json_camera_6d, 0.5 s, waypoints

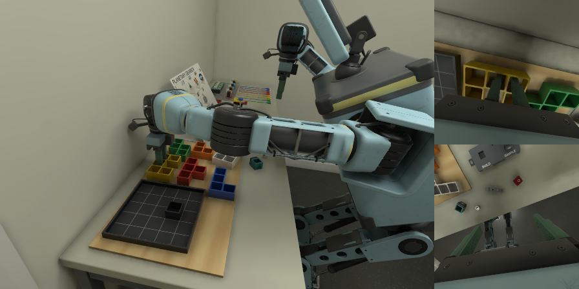R 262 -217 926, -6 87 49, 32 -45 83, 110. L -197 58 796, -7 87 49, 18 -48 86, 22. Base. Camera 1290, 6 -87 -49
{"right": {"position": [0.262, -0.217, 0.926], "rotation": [-0.944, -0.212, 0.253, 0.324, -0.449, 0.833], "gripper": 0.110}, "left": {"position": [-0.197, 0.058, 0.796], "rotation": [-0.981, -0.151, 0.124, 0.182, -0.477, 0.860], "gripper": 0.022}, "base": [0.000, 0.000, 0.000]}

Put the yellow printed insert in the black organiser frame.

{"right": {"position": [0.262, -0.217, 0.926], "rotation": [-0.944, -0.212, 0.253, 0.324, -0.449, 0.833], "gripper": 0.110}, "left": {"position": [-0.197, 0.061, 0.797], "rotation": [-0.981, -0.152, 0.124, 0.182, -0.477, 0.860], "gripper": 0.000}, "base": [0.000, 0.000, 0.000]}
